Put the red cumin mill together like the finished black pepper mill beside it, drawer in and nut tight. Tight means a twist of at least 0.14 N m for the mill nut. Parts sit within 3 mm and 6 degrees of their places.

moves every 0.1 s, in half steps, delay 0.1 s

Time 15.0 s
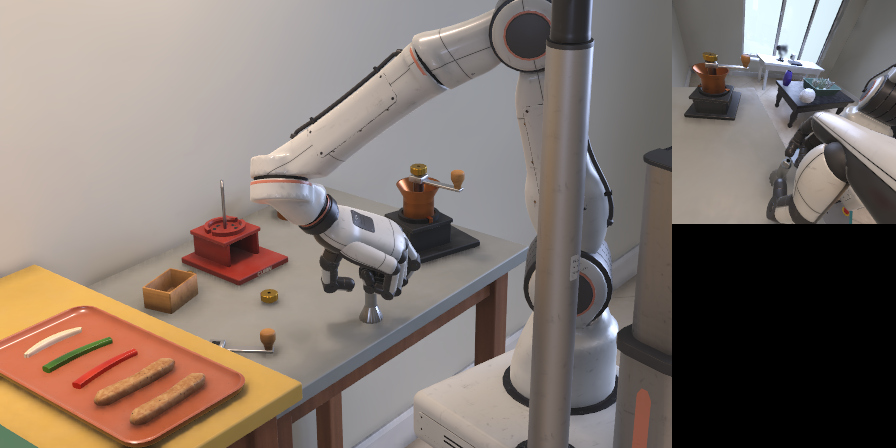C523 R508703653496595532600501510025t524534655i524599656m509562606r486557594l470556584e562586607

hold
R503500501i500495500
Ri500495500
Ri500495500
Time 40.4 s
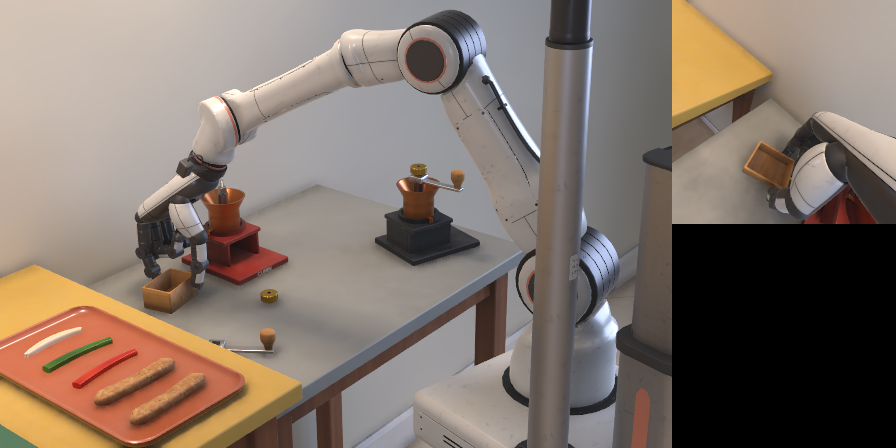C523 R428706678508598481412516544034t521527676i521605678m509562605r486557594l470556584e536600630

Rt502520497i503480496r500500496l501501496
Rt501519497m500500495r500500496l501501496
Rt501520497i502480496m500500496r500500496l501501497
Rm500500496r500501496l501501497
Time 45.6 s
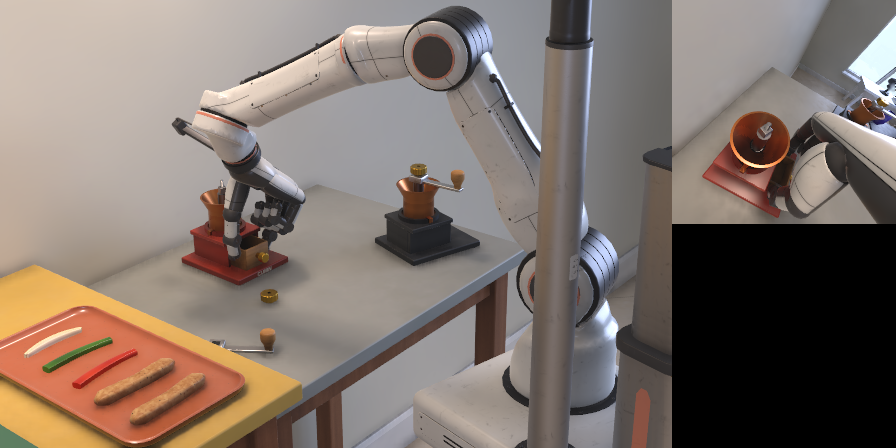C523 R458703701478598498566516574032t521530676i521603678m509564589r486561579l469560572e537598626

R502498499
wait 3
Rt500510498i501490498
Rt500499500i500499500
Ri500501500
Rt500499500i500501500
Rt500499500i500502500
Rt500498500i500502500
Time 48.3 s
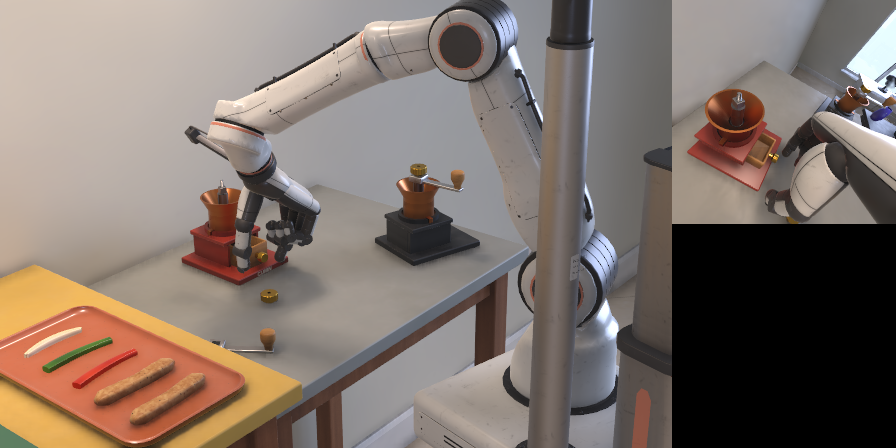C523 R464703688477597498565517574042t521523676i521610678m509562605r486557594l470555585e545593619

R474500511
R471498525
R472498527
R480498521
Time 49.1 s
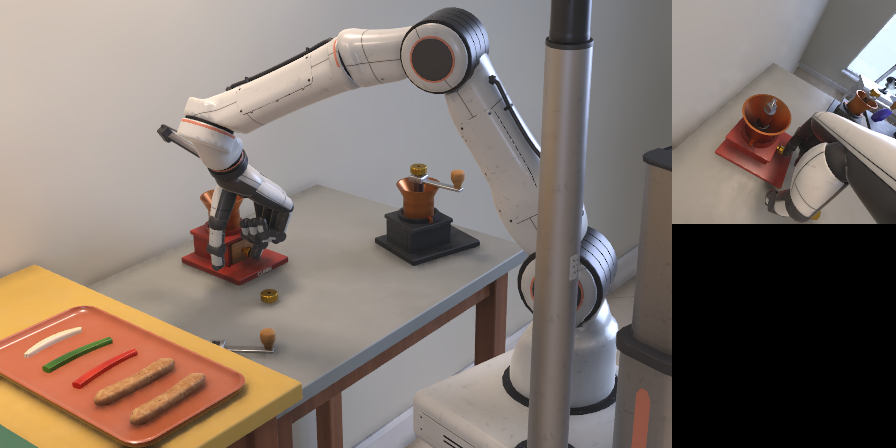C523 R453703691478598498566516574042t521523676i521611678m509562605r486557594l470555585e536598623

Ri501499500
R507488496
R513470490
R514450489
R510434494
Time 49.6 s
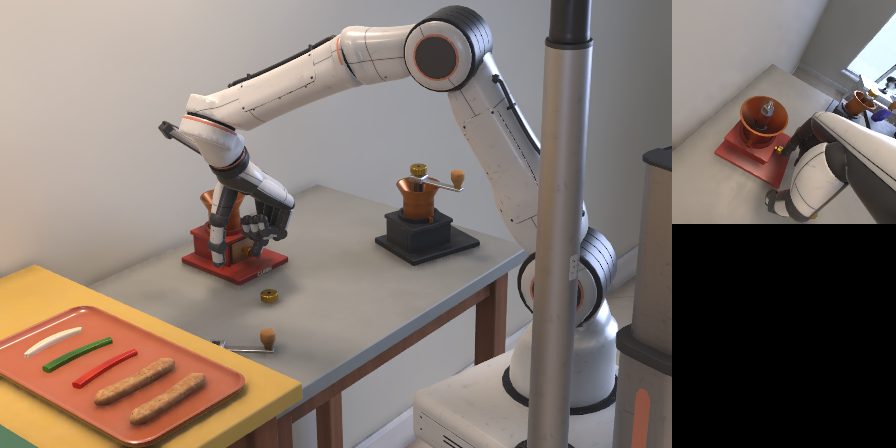C523 R454700690478597498566517574042t521523676i521610678m509562605r486557594l470555585e538597622

R506428499
R503434501
R503452501
R502478499
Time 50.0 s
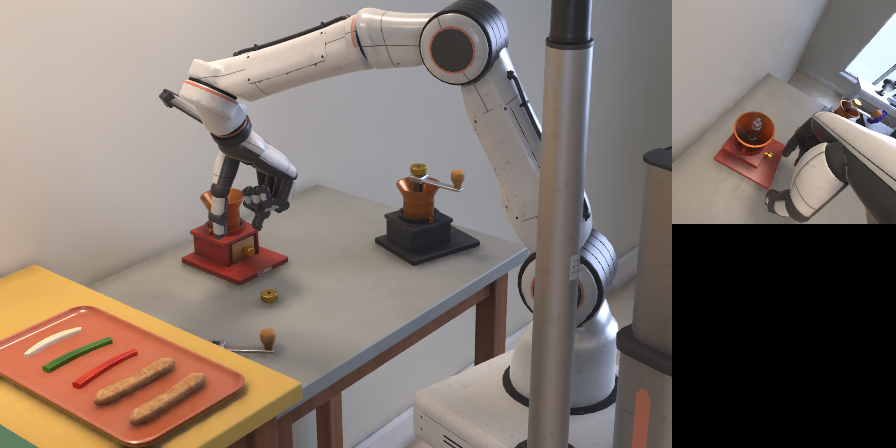C523 R455686689477597498565516574042t521523676i522610678m509562605r486557594l470555585e542594620

hold
hold
hold
Rt500499501i499502501
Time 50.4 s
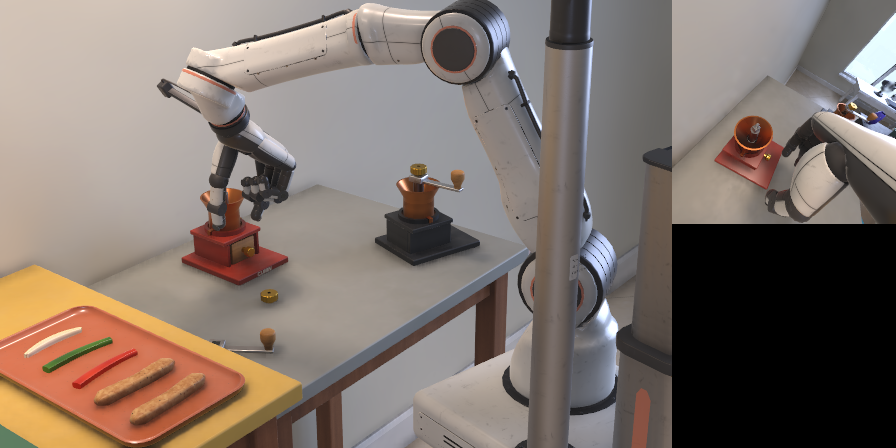C523 R455683689478597498566516574042t521523676i522610678m509562605r486557594l470555585e543594620

Rt500491502i499512502
Rt500478502i500522502
Rt501473500i501531498
Rt501474497i501524496
Rt500483496i500514496
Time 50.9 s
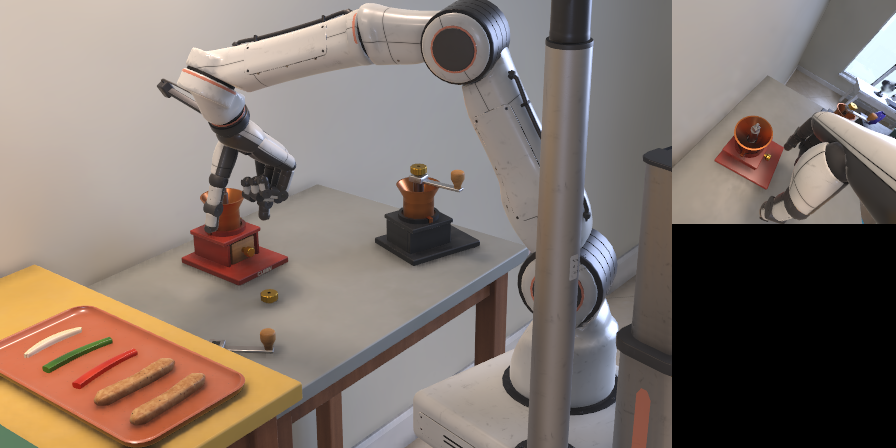C523 R455683689478597498565516574076t521501679i521635680m509562605r486557594l470555585e543594620

Rt500491498
hold
hold
hold
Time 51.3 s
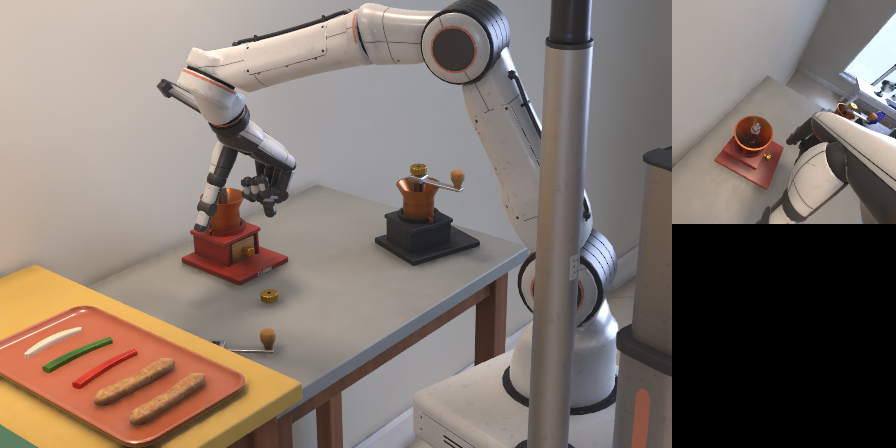C523 R455683689478597498565516574097t522484675i521644678m509562605r486557594l470555585e543594620

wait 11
R506490494t500509501i500497500
R507482489t500515501i500491500
R512478481501498502500t500515501i500491500
R517480471503496501500t499513500i500493499
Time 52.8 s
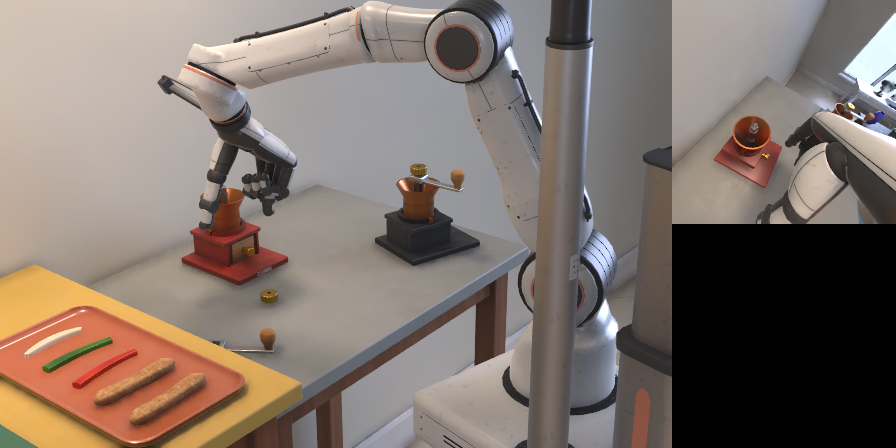C523 R456681688478597498565516574081t522496676i521635679m509562605r486557594l470555585e544593619

R521482461504492502500t499513500i500492499
R522486456504490502500t500513500i500489500
R524490455504490502500t500512500i500489500
R524494455504488502500t501510499i500488500
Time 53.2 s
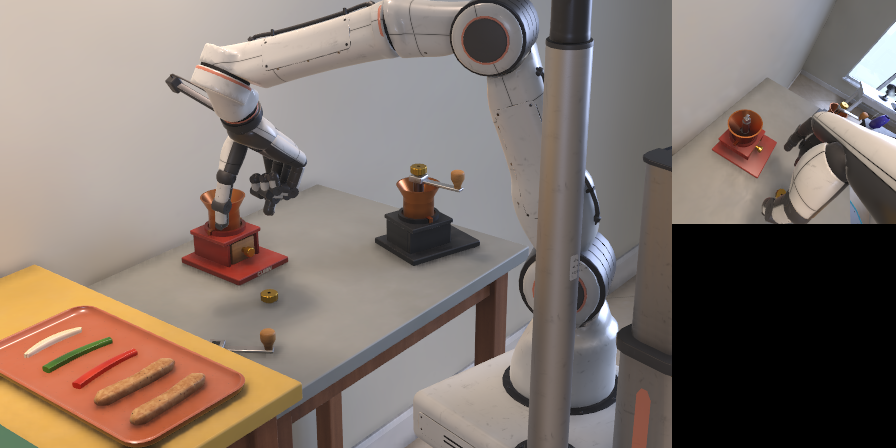C523 R460678679476597500560515578059t521513677i521624678m509562605r486557594l470555585e551590614

R524496455504488502500t500509494i500489495
R524498455504490502500t500509487i500488487
R524500455504490502500t500507486i502488479
R524502455504488502500t500503492i502490484
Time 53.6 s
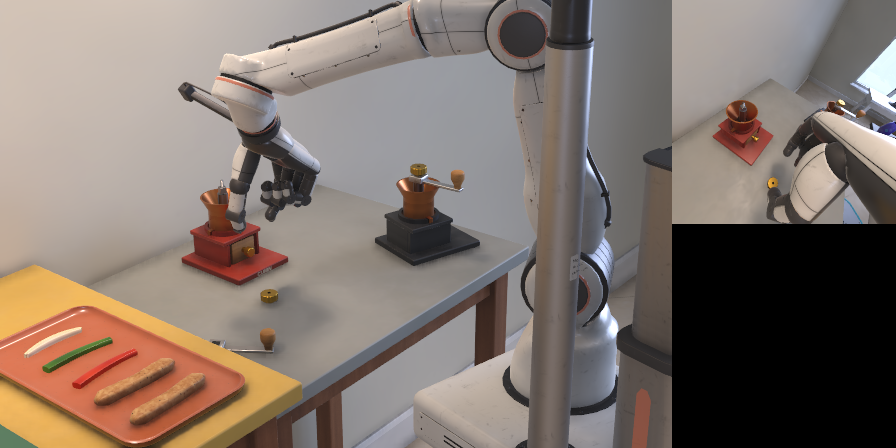C523 R464678671474597501554514583039t522525670i521608672m509562605r486557594l470555585e562587609

R524504455504488502500t502506490i501497492
R522506456505490501500t502509493i500497499
R521506454505490501500t501505494i500497500
R521508454504488502500
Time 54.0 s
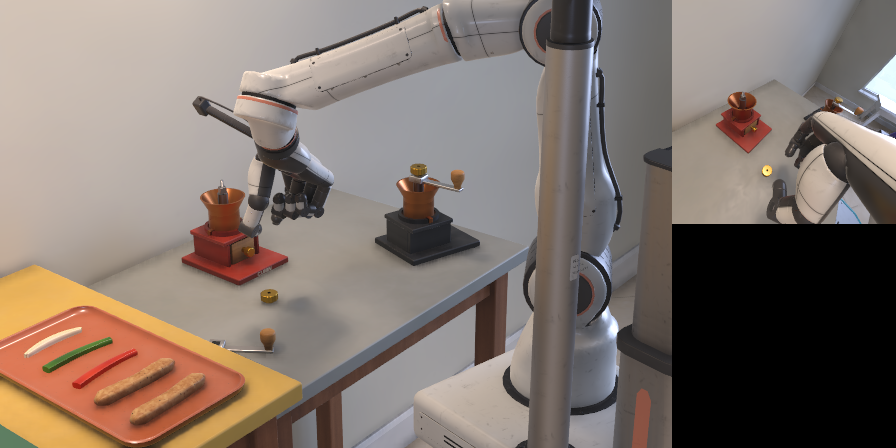C523 R468679661472596503546511588027t523533656i523600656m509562605r486557594l470555585e571585605

R522510456504488502500t500500499
R521510457504488502500t500501500
R520510455504488502500t500502500
R518512456504490502500
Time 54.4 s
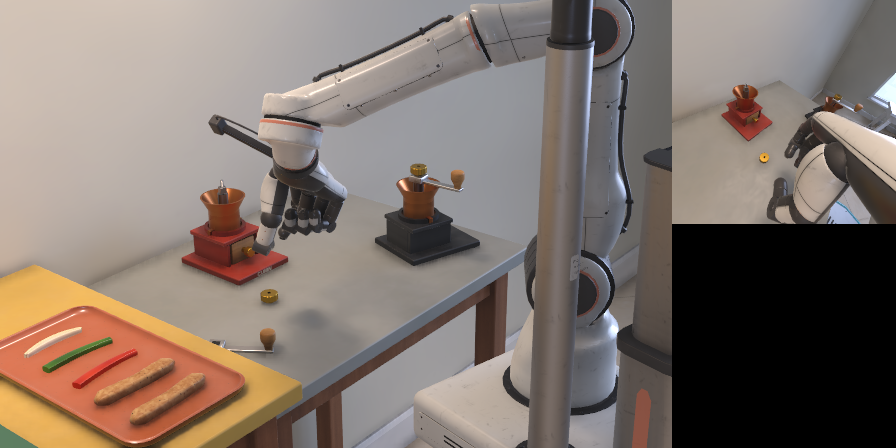C523 R473681649469595504537508593023t523535654i524597656m509562605r486557594l470555585e580585603

R519514458504490502500
R518516456505488501500
R518518456505488501500
R516520457504490502500
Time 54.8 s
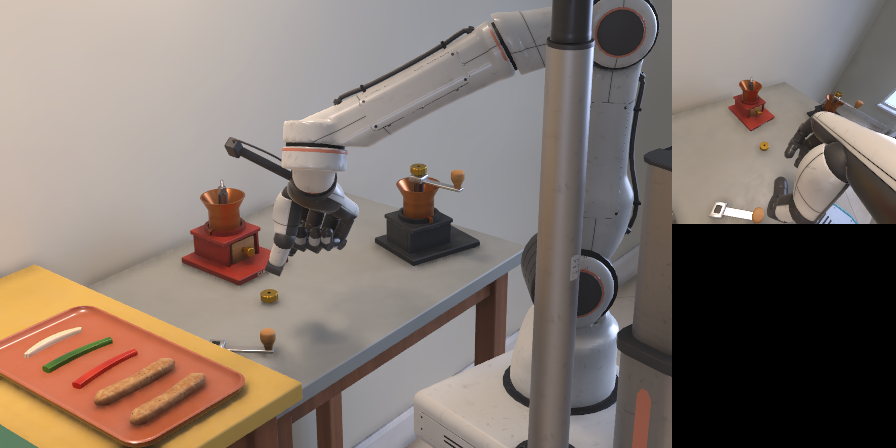C523 R476685640467594506529503596022t523536654i524597656m509562605r486557594l470555585e587585604

R514520458504490502500
R513522459503488501500
R510524463502492499500
R506524468500496500500
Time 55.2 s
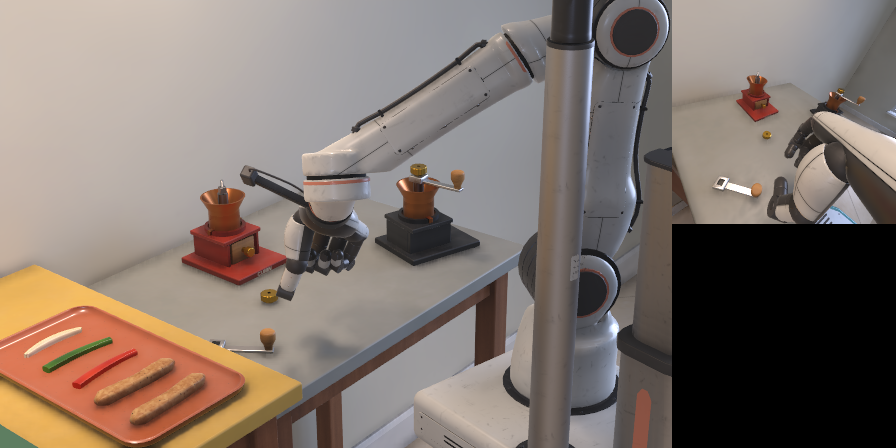C523 R479689630466594507522500598022t523537654i524597656m509562605r486557594l470555585e590586605

R503522475
R501520483
hold
R502502499
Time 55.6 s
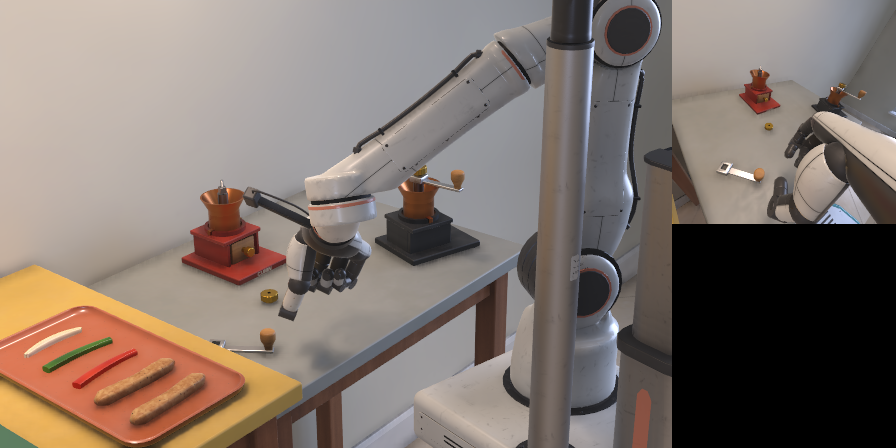C523 R479694625466594507521500598022t523537654i524597656m509562605r486557594l470555585e587585606

hold
hold
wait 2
R501500502
R499500503
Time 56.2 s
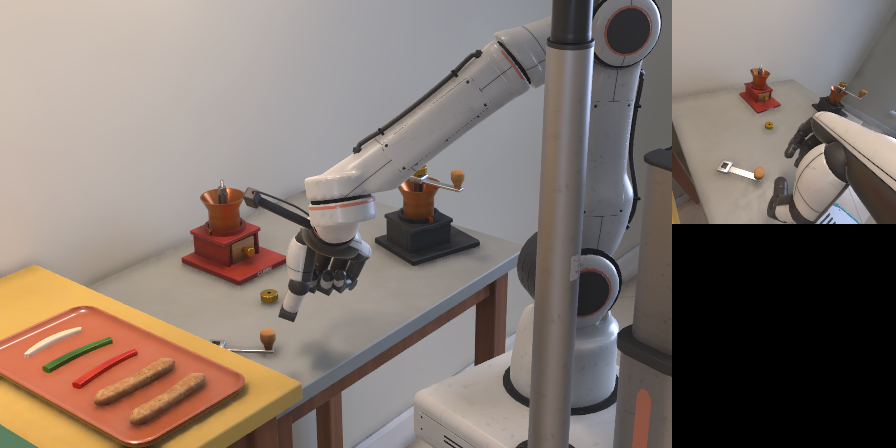C523 R479694625466594507521501598022t523537654i524597656m509562605r486557594l470555585e587585606

hold
R501500502
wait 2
R490516504
R478536506
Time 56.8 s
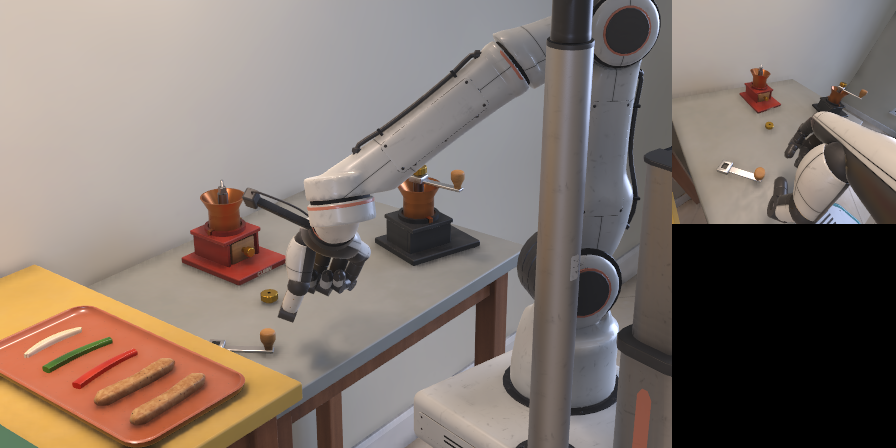C523 R479694625466594507521501598022t523537654i524597656m509562605r486557594l470555585e587585606

R475550508
R476556507500498500500
R476550507
R475538506
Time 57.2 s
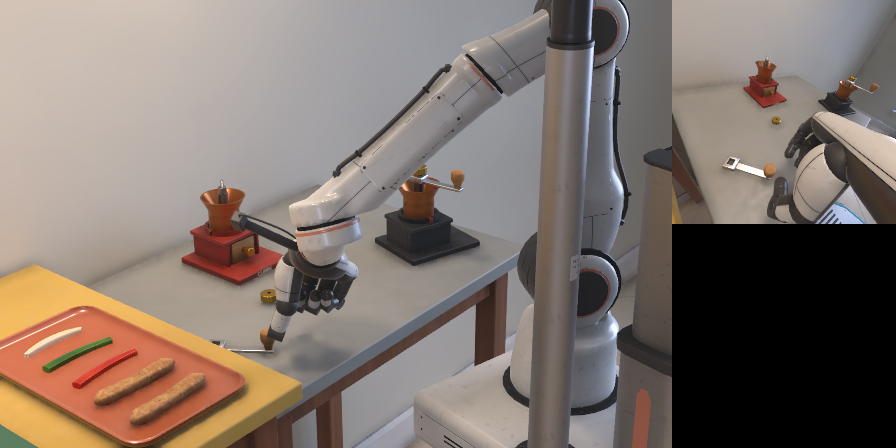C523 R474705627466594506520501598022t523537654i524597656m509562605r486557594l470555585e575585603

R480528505
R486518504
R494508501
hold
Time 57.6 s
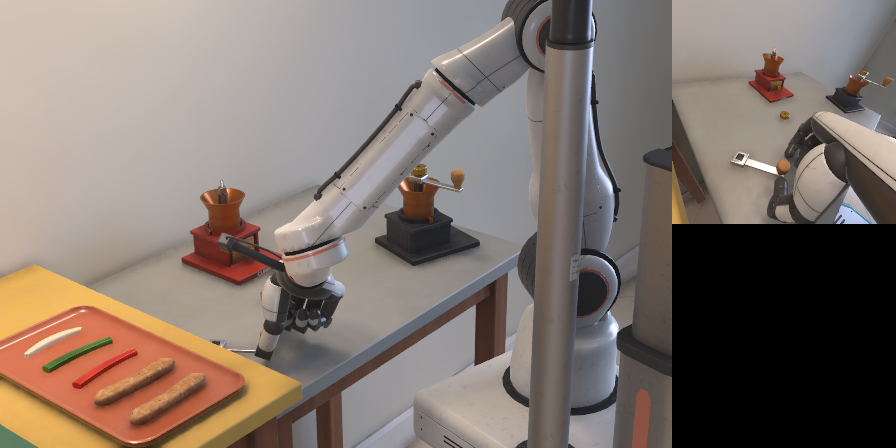C523 R469712628466594506520501598022t523537654i524597656m509562605r486557594l470555585e566586602

hold
R501498502
Rt500502500i500497500
R501498502t501504500i501495500
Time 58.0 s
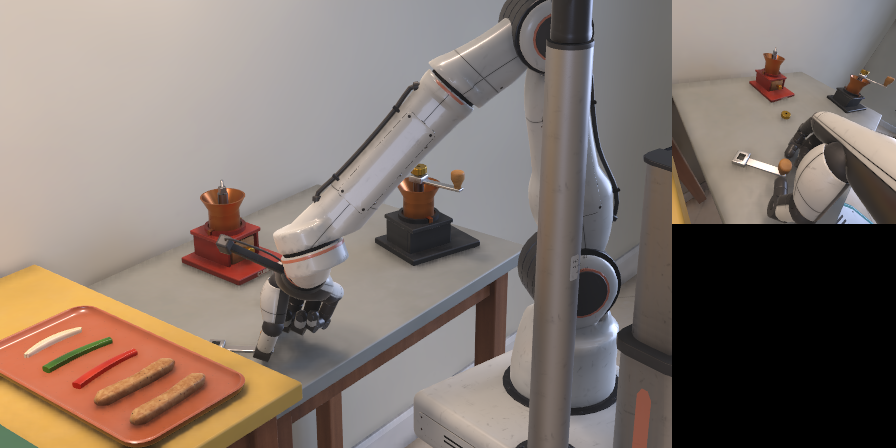C523 R469712628466594506520501598021t523537654i524597656m509562605r486557594l470555585e566586602

hold
R501496502t501503500i501495500
Ri500495500
Rt500502500i500495500
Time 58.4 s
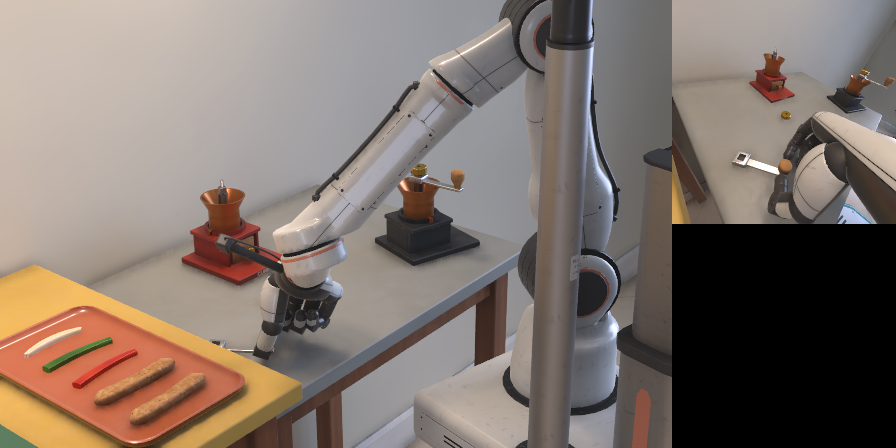C523 R468712628466594506520501598014t524541654i525591656m509562605r486557594l470555585e566586602

Rt500503500i500495500
Rt500503500i501495500
Rt500504500i501495500
Rt500501500i500498499
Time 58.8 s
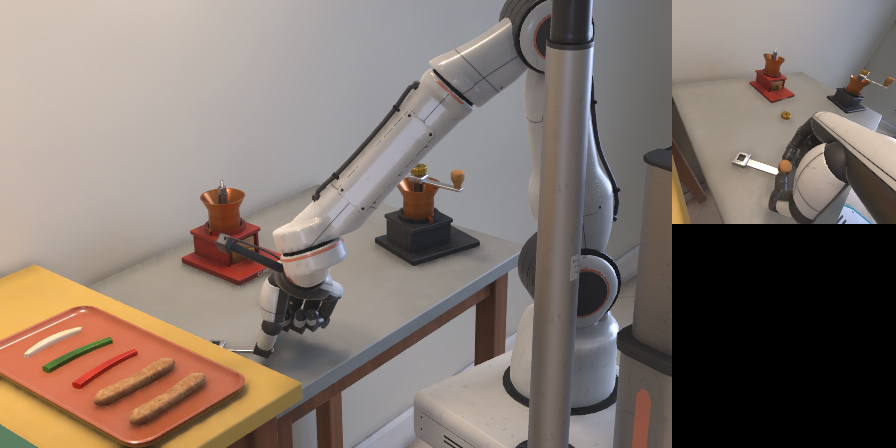C523 R469712628466594506520501598009t525543654i525585657m509562605r486557594l470555585e566586602

Rt501505498i501495497m500500497r500500497l500501497
Rt501509496i502491495m500499495r500500496l501500496
Rt501511496i502490495r500500496l501501496
Rt501512496i502488495m500500495r500500496l501501496
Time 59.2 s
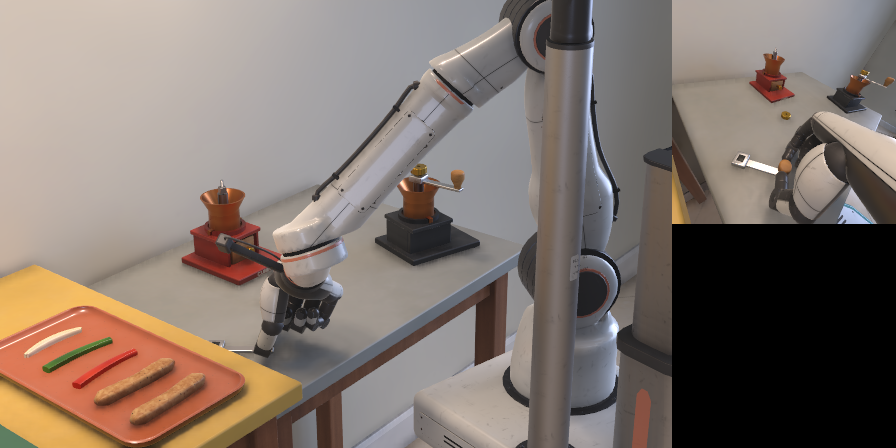C523 R469712628466594506520501598007t525545654i526584656m509562601r486557591l470556581e566586602

Rm500500495r500500496
Rm500500496r500500496l500501497
Rm500500496r500501496l500501497
R503494501m500500496r500501496l500501497
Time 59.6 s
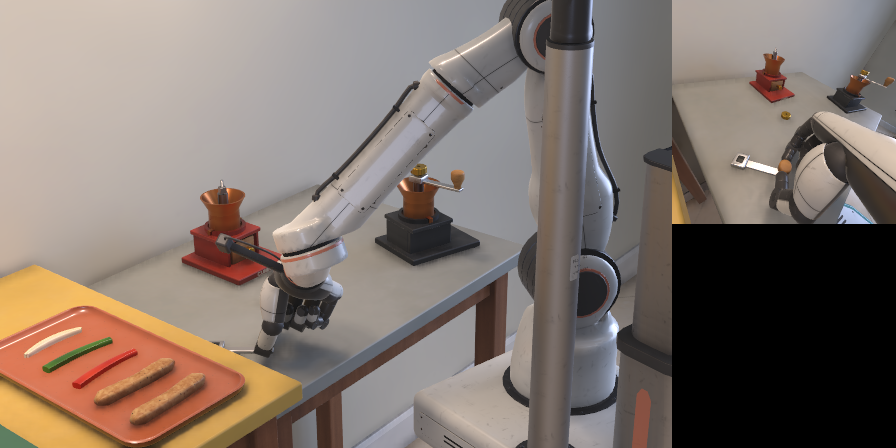C523 R469712628466594506520501598006t524545654i526584656m509561596r486557587l470557578e566586602

R502474503
R501448506500504500500m500501497r499501496l500501497
R498428513499514498500
R496420524498528497500m500502498r499502498l500501498
